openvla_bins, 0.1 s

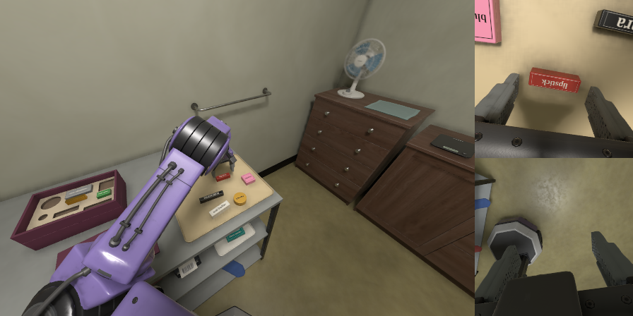R 606 142 286, 0 76 64, 92 26 -31, 94. L -70 64 764, 0 76 64, -90 28 -33, 85. Base. Camera 597, 0 -76 -64

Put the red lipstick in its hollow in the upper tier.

128 128 128 128 128 128 255 128 132 131 128 128 128 232 128 128 128
